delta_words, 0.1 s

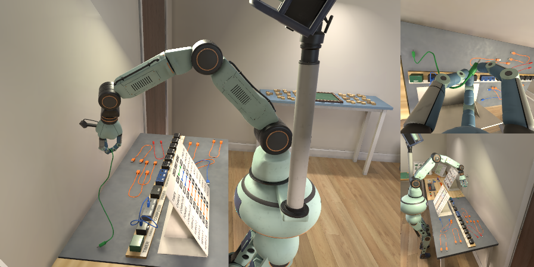R -334 546 1028, -17 95 25, 44 -15 89, 12, tips 0 -4 146, 27 14 146, -2 6 146. Base. Camera 843, 2 41 91, 100 -4 0

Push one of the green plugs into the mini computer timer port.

R right 4 down 23 away 35 tipnear 1 tipright 1 close 12t500510494i490496496m510489493 B500500500
